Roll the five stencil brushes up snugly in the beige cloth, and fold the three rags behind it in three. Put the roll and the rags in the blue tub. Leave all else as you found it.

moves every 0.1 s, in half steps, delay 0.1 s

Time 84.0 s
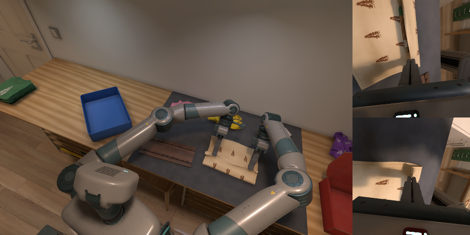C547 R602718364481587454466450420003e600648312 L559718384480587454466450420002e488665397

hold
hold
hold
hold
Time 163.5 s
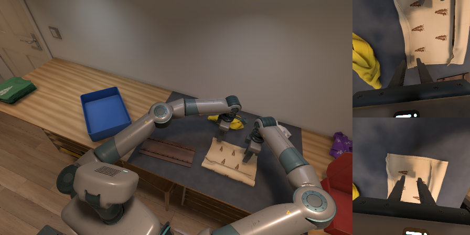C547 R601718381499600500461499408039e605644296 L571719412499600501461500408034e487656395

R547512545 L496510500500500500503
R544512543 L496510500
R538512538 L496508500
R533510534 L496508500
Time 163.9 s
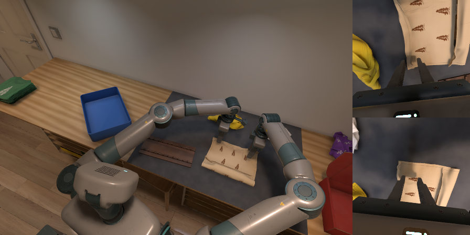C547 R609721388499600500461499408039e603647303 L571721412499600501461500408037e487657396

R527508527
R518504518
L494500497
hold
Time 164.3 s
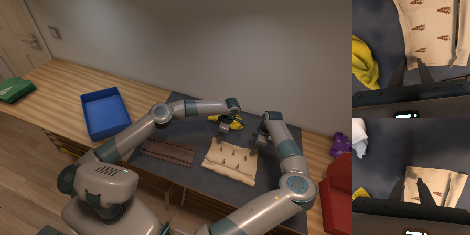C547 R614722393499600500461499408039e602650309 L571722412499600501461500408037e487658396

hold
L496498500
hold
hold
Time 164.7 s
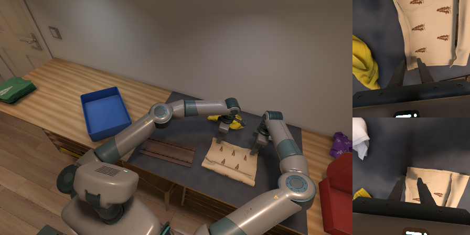C547 R614723394500600500461500408039e602650309 L571723412499600501461500408037e487658396

R498500502 L496502500
R498506504 L498508502
R499512506 L498512504
R501516508 L499516506
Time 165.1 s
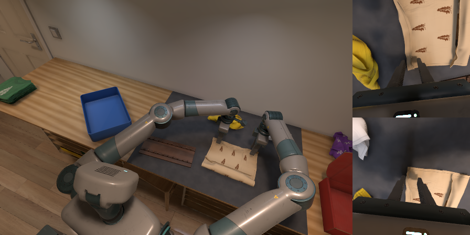C547 R615723394500600500461500408039e602650310 L571723412499600501461500408037e487658396

R501518508 L499518506
R501518508e494510519 L499518506
R501516508 L499516506
R501512506 L499514506
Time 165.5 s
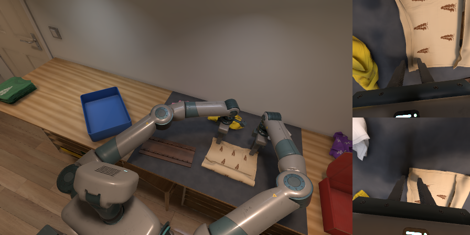C547 R615726396499600500461500408039e602652311 L571726413499600500461500408037e488661396

R500508504
hold
L496500500
hold
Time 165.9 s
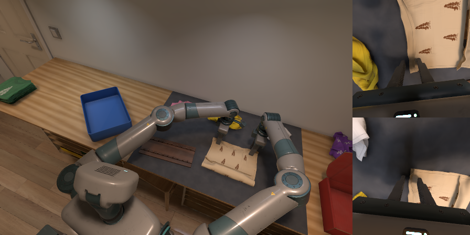C547 R616728397499600500461500408039e601652313 L572728414499600500461500408037e488662396

hold
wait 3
L494498497
hold
hold
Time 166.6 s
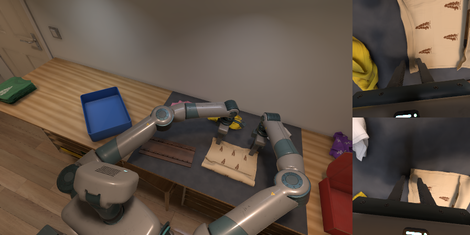C547 R616728397500600500461500408039e601652313 L571728414499600500461500408037e488662396

hold
R498496500500500498494 L496498500500500500495
hold
hold
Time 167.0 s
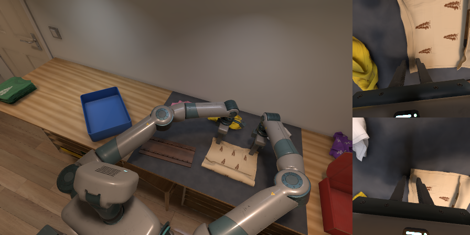C547 R616728397500600500461500408033e601652313 L571728414499600500461500408032e488662396

hold
R496498498500500500494 L496498498500500498494
hold
hold
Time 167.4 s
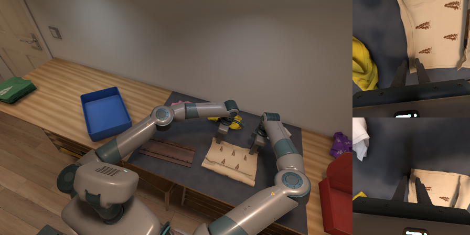C547 R616728397500600500461500408027e601652313 L571728414499600500461500408026e488662396

hold
hold
R498498500500500500494 L494498499500500500495
hold
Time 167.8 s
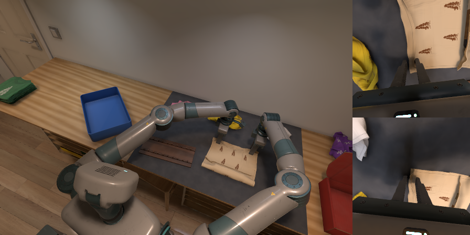C547 R616728397500600500461500408021e601652312 L571728414499600501461500408021e488662397

R496496500500500500495 L496498500500500500494
hold
R496496498500500500494 L496498498500500500495
hold
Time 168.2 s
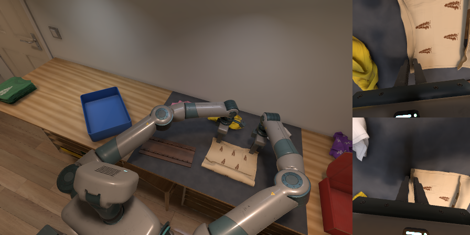C547 R615728397500600500461500408009e601652313 L571728414499600500461500408010e488662397

hold
R498498500
hold
hold
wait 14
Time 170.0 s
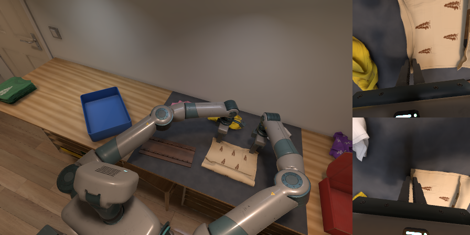C547 R616728397500600500461500408010e601652313 L571728414499600500461500408010e488662397

hold
hold
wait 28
R496496500500500500495 L496498500500500500495
R496496500500500500495 L496498500500500500495
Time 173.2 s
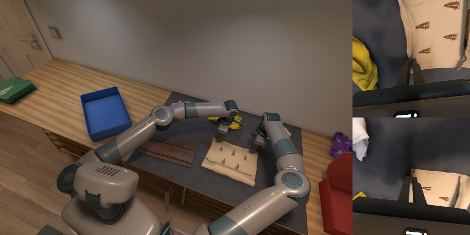C547 R616728397500600500461500408010e601652313 L571728414499600500461500408010e488662397

L496498498
R498498498
hold
hold
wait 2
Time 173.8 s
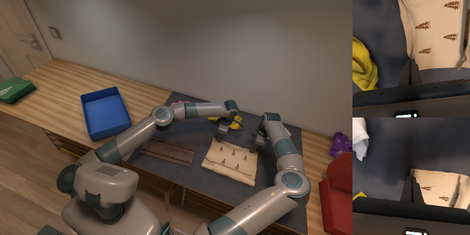C547 R616728397500600500461500408003e601652313 L571728414499600500461500408002e488662396

R496498500
hold
hold
hold
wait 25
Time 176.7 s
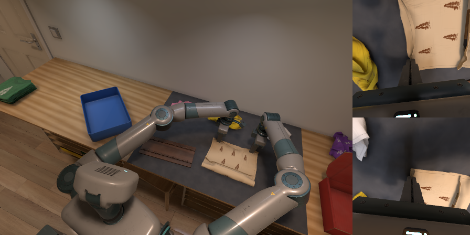C547 R616728397500600500461500408003e601652313 L571728414499600500461500408002e488662396

hold
hold
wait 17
R495482493 L494482495
R493464489 L493464493e503482488
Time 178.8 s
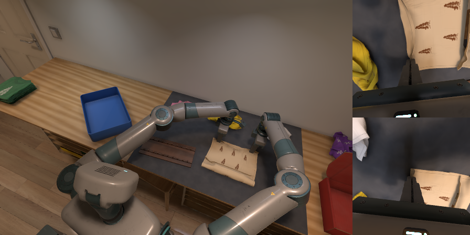C547 R616728397500600500461500408003e601652313 L571728414499600500461500408002e488662396

R492446485 L491446489e504470486
R490434481 L490436485
R487430474 L488432481
R485430470 L485432474
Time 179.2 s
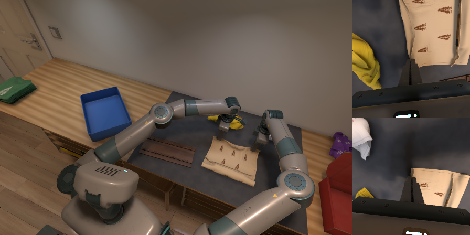C547 R615720394500600500461500408003e601649310 L571720412499600501461500408002e487657396

R484430466 L483430468
R480430464 L480430462
R478432459 L478432459
R478436457 L476438457e487458495
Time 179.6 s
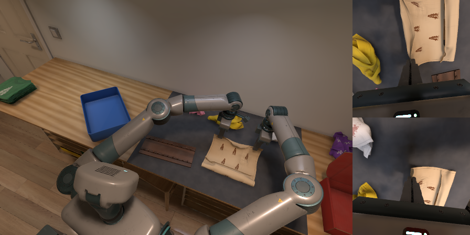C547 R612709389500600500461500408003e601643305 L569709407499600501461500408002e485650395

R477444455 L477446453
R477452451e500474460 L475454449
R476460447 L474460447
R474462443 L472462445
